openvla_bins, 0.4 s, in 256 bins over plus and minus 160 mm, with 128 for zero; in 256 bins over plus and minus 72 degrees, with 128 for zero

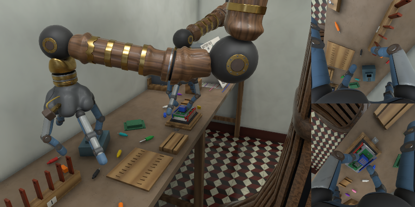R 121 1 1068, 4 93 37, -88 -15 46, 39, tips 0 -29 179, 143 0 160, 0 30 179, -146 0 158. L -221 113 681, 5 92 39, -76 29 -58, 71, tips 0 45 179, 146 0 158, 0 -45 179, -144 0 160. Base. Camera 513, -5 -92 -39

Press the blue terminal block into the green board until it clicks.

127 123 126 130 129 127 52 128 128 128 127 128 129 128 128 128 128 128 128 128 128 128 128 128 128 92 128 128 128 128 128 128 128 128 128 128 128 128 128 128 128
